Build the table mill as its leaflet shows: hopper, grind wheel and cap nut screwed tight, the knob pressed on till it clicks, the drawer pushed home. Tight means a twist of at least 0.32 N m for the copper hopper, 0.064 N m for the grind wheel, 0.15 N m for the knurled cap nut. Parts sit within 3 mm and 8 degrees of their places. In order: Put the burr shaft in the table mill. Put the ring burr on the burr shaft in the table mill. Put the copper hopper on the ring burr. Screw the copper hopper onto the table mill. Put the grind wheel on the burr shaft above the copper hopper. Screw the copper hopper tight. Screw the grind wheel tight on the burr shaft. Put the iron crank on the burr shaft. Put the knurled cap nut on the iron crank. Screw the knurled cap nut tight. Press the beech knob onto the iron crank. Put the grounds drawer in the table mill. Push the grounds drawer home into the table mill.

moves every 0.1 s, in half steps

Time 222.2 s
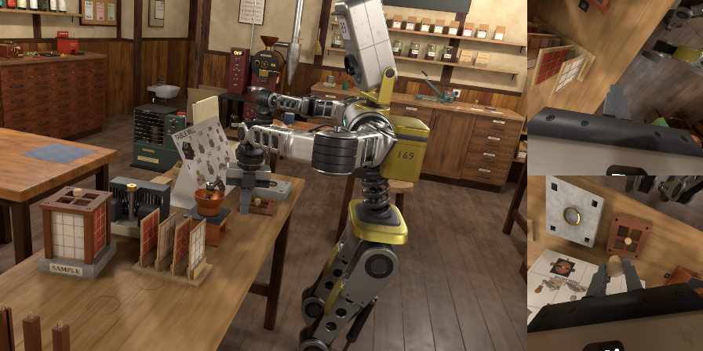C519 R514618639501600500533500406028e562577695 L505620514500600500600500509000e546556456

R440470386500490500500e387484424
R442470386500490500500e398462421
R442470386500490502500e410456414
R442472386498490502500e421466407
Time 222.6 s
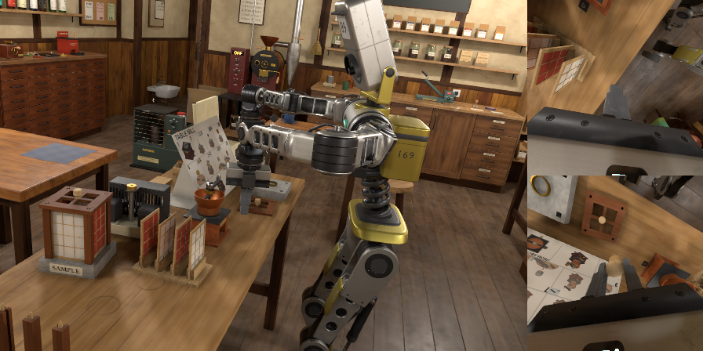C519 R501612615501600501540501408028e539571677 L505620514500600500600500509000e546556456

R440472386498490502500e431470400
R440472388498490500500e441478392
R445472394500490500500
R449476405498492502500
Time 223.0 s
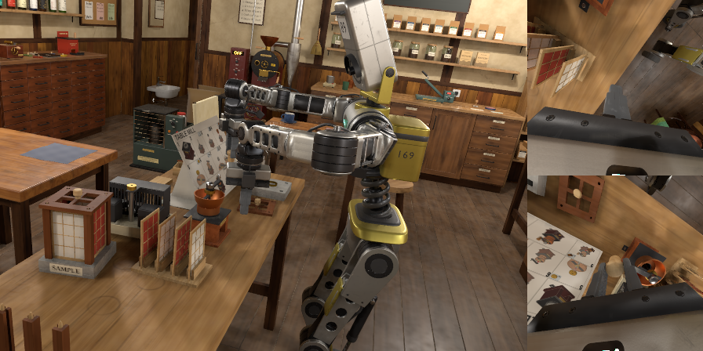C519 R489606591501600501546500411028e526565654 L505620514500600500600500509000e546556456

R463484430498494502500
R475488456498496502500 L500500500
R487494479
hold
